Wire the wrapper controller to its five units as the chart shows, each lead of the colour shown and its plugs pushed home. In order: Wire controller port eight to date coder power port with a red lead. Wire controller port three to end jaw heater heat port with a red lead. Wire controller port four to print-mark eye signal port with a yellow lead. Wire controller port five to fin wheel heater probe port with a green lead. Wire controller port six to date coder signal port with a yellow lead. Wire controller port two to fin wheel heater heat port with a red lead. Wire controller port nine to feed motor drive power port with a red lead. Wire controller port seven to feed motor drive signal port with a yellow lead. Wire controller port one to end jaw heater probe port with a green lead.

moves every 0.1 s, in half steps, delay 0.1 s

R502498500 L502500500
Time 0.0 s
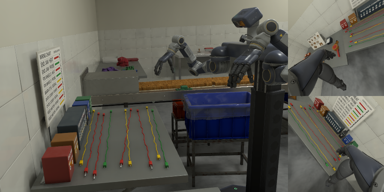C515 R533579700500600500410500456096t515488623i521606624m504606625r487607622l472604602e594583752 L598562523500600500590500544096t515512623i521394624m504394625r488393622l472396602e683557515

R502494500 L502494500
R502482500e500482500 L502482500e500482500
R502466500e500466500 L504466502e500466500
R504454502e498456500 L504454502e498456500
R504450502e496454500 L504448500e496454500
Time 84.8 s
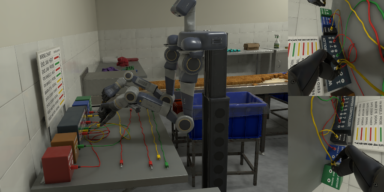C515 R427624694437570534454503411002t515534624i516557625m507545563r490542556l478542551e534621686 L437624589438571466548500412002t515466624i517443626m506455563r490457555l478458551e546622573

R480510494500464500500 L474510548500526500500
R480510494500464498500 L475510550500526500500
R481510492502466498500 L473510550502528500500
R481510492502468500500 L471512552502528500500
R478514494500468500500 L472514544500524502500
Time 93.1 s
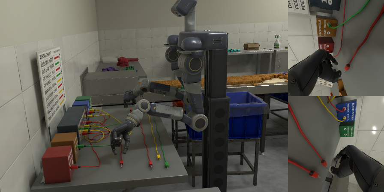C515 R469635712498571571400500498011t515528624i515565626m506544574r490540566l479539560e570618676 L468635524505571429600500507011t515472624i515435626m507456574r490460566l479461559e563622577

R504500502500502500500
hold
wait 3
R502500500
L500498502
hold
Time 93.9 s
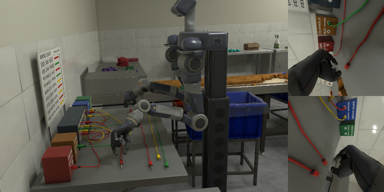C515 R470635713499571571400500499011t515528624i515565626m506544574r490540566l479539560e571618676 L469635523506571429600500508011t515472624i515435626m507456574r490460566l479461559e563622577

hold
hold
R502520500 L506520503500498500500
R502540500500498500500 L508540503
R504540500 L504542502500498500500
R502532500 L502532502
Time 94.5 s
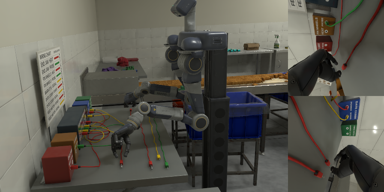C515 R470640713499571571400500499011t515528624i515565626m506544574r490540566l479539560e572617675 L469640524507571429600500509011t515472624i515435626m507456574r490460566l479461559e564622578

R500520500500500500500 L502520502
R502510500 L502512500
hold
hold
hold
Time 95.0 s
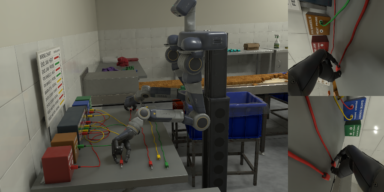C515 R470645713499570571400500498011t515528624i515565626m506544574r490540566l479539560e574617675 L469645524507571429600500510011t515472624i515435626m507456574r490460566l479461559e566621578

Rt500504501i500494500 Lt500496500i500506500
hold
Rt500504500i501494500 Lt500496500i501506500
Rt500506500i501494500 Lt500496500i501506500
Rt500506500i501494500 Li501506500
Rt500504498i500495498 Lt500498499i501504498
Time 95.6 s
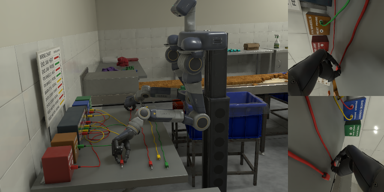C515 R470645713499571571400500498004t515533625i516559626m506544574r490540566l479539560e574617675 L469645524507571430600500510004t515468624i516441626m507456574r490460566l479461559e566621578

Rt501510496i502490495m500500498r500501498l500501498 Lt500492497i501510496m500500498r500500498l500500499
Rt502515494i503484493m500500497r500500497l500500497 Lt501485495i502514494m500500497r500500497l501500497
Rt502516494m500500497r500500497l501500497 Lt501484495i502514495m500500497
Rm500500497r500500497l501500497 Li503515494m500500497r500500497l501499497
Rm500500497r500500497 Lt502485495m500500497r500500497
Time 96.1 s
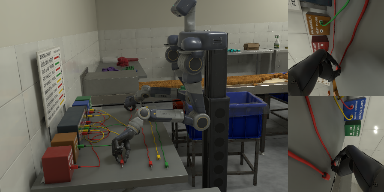C515 R470645713499571571400500498002t515534624i517558625m506544571r490540563l479539557e574617675 L469645524507571430600500510002t515467624i516443625m507456571r490460563l479461557e566621578

Rt501515495m500500497r500500497l500500498 Lm500500497l500500498
Rm500500497r500500497l500500498 Lm500500497r500500497l500500498
hold
R500486498t502515495m500500497r500501497l500501498 L502484500m500500497r500499497l500499498
R500458496500498500500 L500460502500502500500
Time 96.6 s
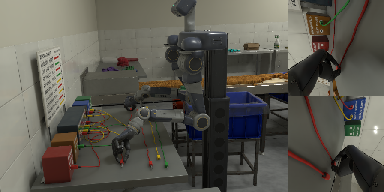C515 R470645713499571571400500498001t515534624i517558625m506544567r491540559l479540553e574617675 L469645524507571430600500510002t515466624i517443625m507456567r491460559l479460554e566621578

R495446486500488500500m500500497 L490446503500506500500m500500497r499499498l500499498
R485452469500474500500m500501498r499501499l500501499 L480448504500514500500
R480464456500466500500 L475460506498516500500
R480474454500464500500 L479474506498514500500t503485495m500499499r500498499l500499499
R480478454500464500500t503515495m500500499r500502499l500501499 L479480506500512500500
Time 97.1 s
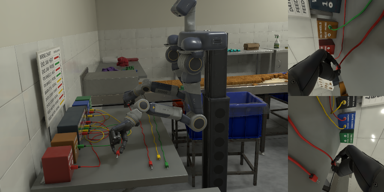C515 R466634706487570570402500481002t515534624i517558625m506545563r490541557l478541551e572617677 L465633525501570429600500501002t515466624i517443625m507456563r490459556l478459551e561622577

R480480456500464500500 L480482504500514500500
R478480456498462500500 L478480504500516498500
R478480454498462500500 L475480506498514500500
R480480454500464500500 L477482506498514500500
R480480454500464500500 L481482506500516500500
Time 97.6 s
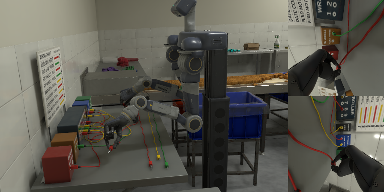C515 R460629694466571562413500451002t516534624i517558625m506545563r490543556l478542551e570618679 L459628526493570429599499489003t516466624i517443625m507455563r490457556l478458551e555622575

R478480452500464500500 L482484504500516500500
R477482448500464502500 L482486504500516498500
R477484442498464500500 L482486504500518498500
R478486436498462500500 L481486506500520500500
R476488428498462500500 L481490506498526500500
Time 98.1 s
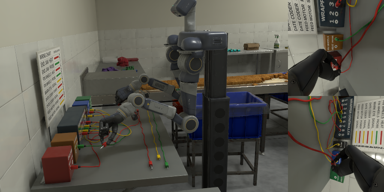C515 R452623678445571544438501422002t516534624i517558625m506545563r490543556l478542551e562621680 L452624528482570431596497472003t516466624i517443625m507455563r490457556l478458551e550622574

R475490417500464500500 L481492506498530498500
R478494412500468500500 L481494506498532498500
R480498410500474500500 L481496506498536500500
R484502408498478500500 L486500505500536500500
R486506406498480500500 L490502505500534498500
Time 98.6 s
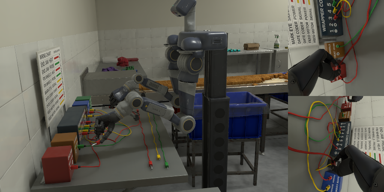C515 R444621654434571525466501406002t516534624i517558625m506545563r490543556l478542551e548622681 L445622530463569437584495446003t516466624i517443625m507455563r490457556l478458551e545621571

R489510405500482502500 L491504505498532498500
R489510403500484502500 L493506505498532498500
R487508400498484500500 L494508503498534498500
R487508400498484500500 L494508503498534498500
R487510402498482500500 L496510504498534498500
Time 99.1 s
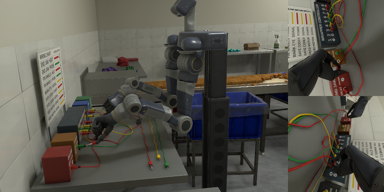C515 R440624626431571513482501402002t516534624i517558625m506545563r490543556l478542551e536622679 L441624531446569451562493422003t516466624i517443625m507455563r490457556l478458551e541620567

R487510402500482500500 L496508504498534498500
R487510402500484502500 L495508506500532498500
R487510402498484502500 L496506504500528500500
R489508403498482500500 L496506504498524500500
R487508402498482500500 L496506504498520498500
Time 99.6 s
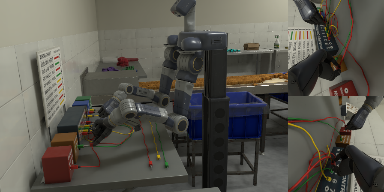C515 R435627597429571502498501400002t516534624i517558625m506545563r490543556l478542551e521618671 L439627533435569469535492407003t516466624i517443625m507455563r490457556l478458551e535618562

R487510417498486500500 L492510503498522498500
R487512445498490500500t504515495 L488516503498528498500t503485495i501514495e477484468
R485516470 L484520503500526498500
R479522488498498502500 L480522500500514500500
R482520498 L484518503
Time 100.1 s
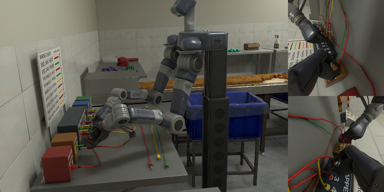C515 R431631578430571494509501400002t517534624i517558625m506545563r490543556l478542551e511611663 L435631534431570484512490401002t517466624i516442626m507455563r490457556l478458551e530615556

R490510503 L490510503500502500500
R498504502
L502500502
Rt501515495
hold
